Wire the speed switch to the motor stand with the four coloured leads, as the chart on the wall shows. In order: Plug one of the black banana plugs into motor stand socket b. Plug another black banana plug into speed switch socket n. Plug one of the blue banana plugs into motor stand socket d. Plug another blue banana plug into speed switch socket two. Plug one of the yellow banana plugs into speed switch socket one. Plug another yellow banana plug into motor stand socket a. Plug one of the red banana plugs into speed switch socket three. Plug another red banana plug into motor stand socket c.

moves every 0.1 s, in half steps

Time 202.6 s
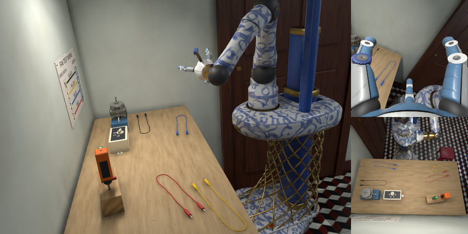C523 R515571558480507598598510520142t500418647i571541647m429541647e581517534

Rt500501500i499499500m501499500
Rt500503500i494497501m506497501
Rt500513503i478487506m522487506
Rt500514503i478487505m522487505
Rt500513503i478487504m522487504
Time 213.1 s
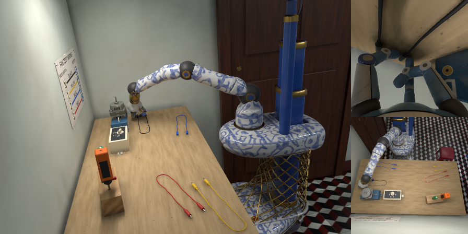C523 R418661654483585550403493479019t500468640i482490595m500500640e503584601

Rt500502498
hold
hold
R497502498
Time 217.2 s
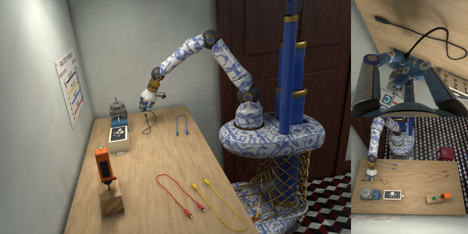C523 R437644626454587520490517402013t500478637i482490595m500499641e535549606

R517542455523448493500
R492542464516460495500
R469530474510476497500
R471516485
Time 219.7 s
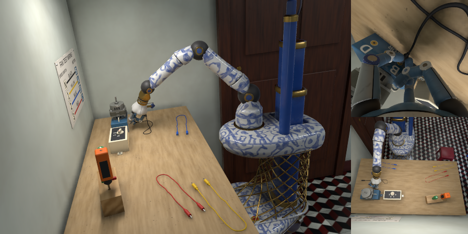C523 R422657617455587519514528405013t500478637i482490595m500499641e520561604

R487500497498496516500
R485498496499496514500
R484500495t500506501m499502500
R487500497499498504500t500512499m496503501
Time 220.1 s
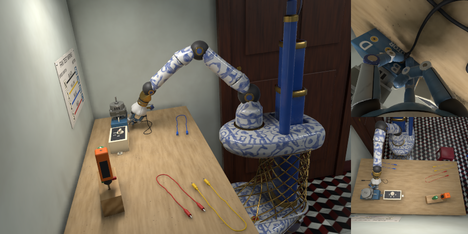C523 R419657616448584517513528405013t500479638i482490595m503500639e520561604

R493500500t500517496m494504502
Rt500518492m493501502
Rt500515491m494496501
Rt500509493m497490499
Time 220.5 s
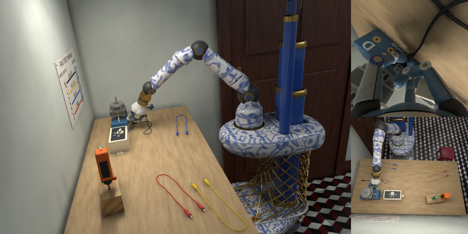C523 R419657617447583517513528405011t500485638i482490595m497505642e520561604

hold
Rt500490501m505493498
Rt500481503m508490496
Rt500485500m510489494
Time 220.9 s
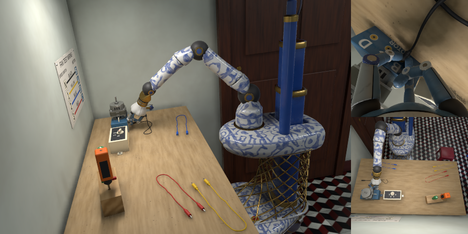C523 R418657616447583517514528405019t500471640i482490595m502497640e520561604

Rt500486498m505496497
Rt500498500m499502500
Rt500503502m494508502
Rm492511503
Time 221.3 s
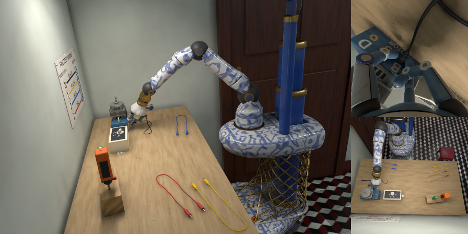C523 R418657616447583517514528405021t500467640i482490595m502500639e520561604

Rt500504501m495505502
Rm499499501
Rm501494500
Rm503491500
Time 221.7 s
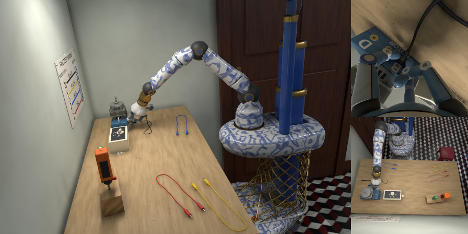C523 R418657616447583517514528405018t500470641i482490595m499500640e520561604

Rm503494499
Rm501500499
Rm501504498
R502500501m500506498
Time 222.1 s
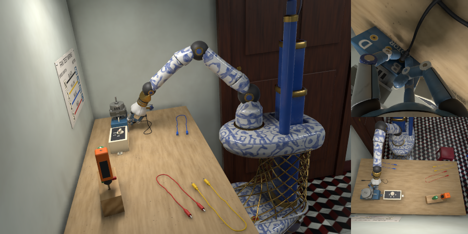C523 R418657616447583517514528405019t500470641i482490595m502499639e520561604

R512500501500500503500m499503500
R522500504499498504500t500501500m499500501
R527502508499496504500
R523504510499496504500
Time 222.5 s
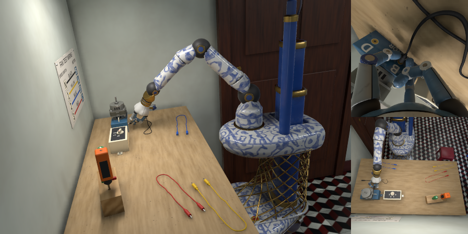C523 R423658617444582516514528405017t500471641i482490595m501500640e522559603

R514502505
R506500502
R502500501
hold
hold
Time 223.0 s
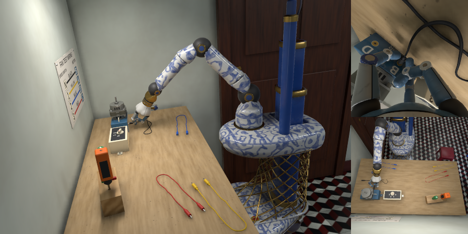C523 R424658618444581515515528405017t500471641i482490595m501500640e524558604

hold
Rt500519500
hold
Rt500516499
Rt500517494m500498500
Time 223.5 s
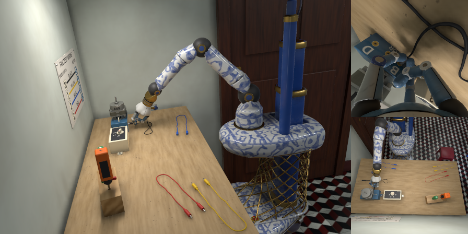C523 R424658618444581515515528405009t500485643i482490595m501503640e524558604

Rt500521488m500494499
Rt500522487m500490498
Rt500521488m500485496
Rt500519488m501482494
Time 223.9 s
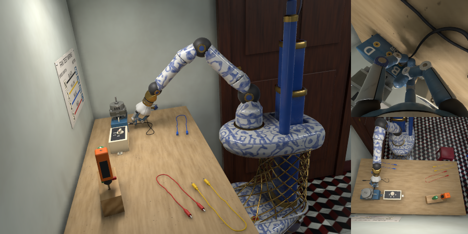C523 R424658619444581516514528405008t500489643i482490595m501505641e524558604

Rt500518489m503481492
hold
hold
R498498499
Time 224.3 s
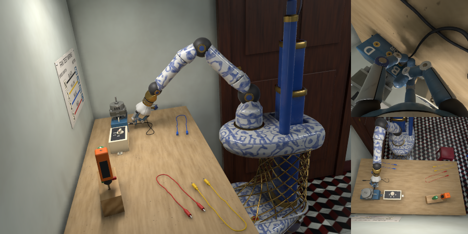C523 R424658618444581516514528405008t500488644i482490595m501504642e524558604

R496494502
R496494502
R494496498
R492498497
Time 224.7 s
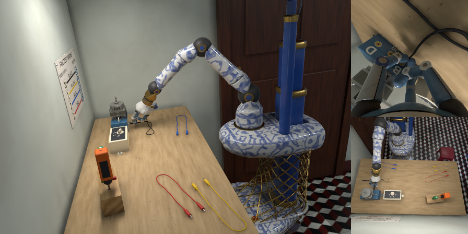C523 R424657619444582516514528405008t500489643i482490595m502505641e524558605

R491498495
R488500496
R488500496
hold
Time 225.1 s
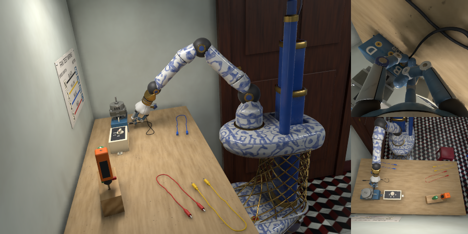C523 R423657619445582516514528405008t500489643i482490595m503505641e523558605

hold
R490498493
R489498491
R488498493
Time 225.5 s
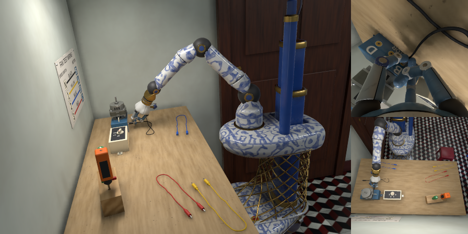C523 R423657619444582516514528405008t500489643i482490595m503505641e523558605

R488500493
R486500492
R486500492t500502496m495491498
Rt500500497m493486498
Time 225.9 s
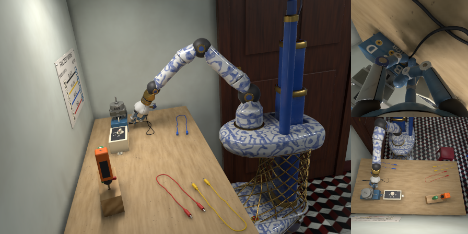C523 R422657619444582516514528405009t500488643i482490595m503505640e523559605

Rt500499497m493486497
R492500497t500504496m493486498
Rt500510493m493486498
Rt500516491m493486500
